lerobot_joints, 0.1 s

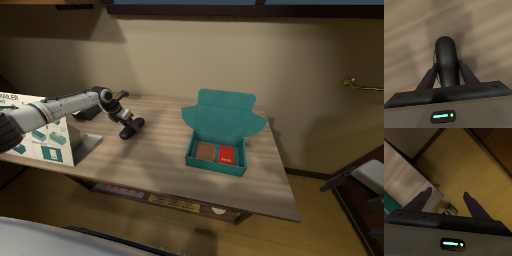R joints 64 85 -62 140 76 -97 106, 325 -373 150, 15 -21 -97, -80 -60 0, 103. L joints 74 55 -88 62 89 -62 -6, 588 459 20, 24 -5 -97, -20 -98 0, 64. Torso joints 371. Base. Head 12 45. Camera 150 17 543, 69 15 -71, 21 -98 0
{"right_j1.pos": 63.6, "right_j2.pos": 85.3, "right_j3.pos": -61.7, "right_j4.pos": 139.6, "right_j5.pos": 75.7, "right_j6.pos": -97.3, "right_j7.pos": 105.7, "right_grip.pos": 80, "left_j1.pos": 74.2, "left_j2.pos": 55.4, "left_j3.pos": -88.0, "left_j4.pos": 61.8, "left_j5.pos": 88.7, "left_j6.pos": -62.0, "left_j7.pos": -5.6, "left_grip.pos": 50, "t1.pos": 371.1, "forward.pos": 0.0, "left.pos": 0.0, "turn_left.pos": 0.0, "pan.pos": 12.0, "tilt.pos": 45.0}

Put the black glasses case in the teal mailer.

{"right_j1.pos": 63.7, "right_j2.pos": 85.2, "right_j3.pos": -61.5, "right_j4.pos": 139.6, "right_j5.pos": 75.6, "right_j6.pos": -96.9, "right_j7.pos": 104.3, "right_grip.pos": 80, "left_j1.pos": 74.8, "left_j2.pos": 55.8, "left_j3.pos": -87.9, "left_j4.pos": 62.7, "left_j5.pos": 88.5, "left_j6.pos": -62.7, "left_j7.pos": -5.3, "left_grip.pos": 48, "t1.pos": 371.2, "forward.pos": 0.0, "left.pos": 0.0, "turn_left.pos": 0.0, "pan.pos": 11.9, "tilt.pos": 44.9}
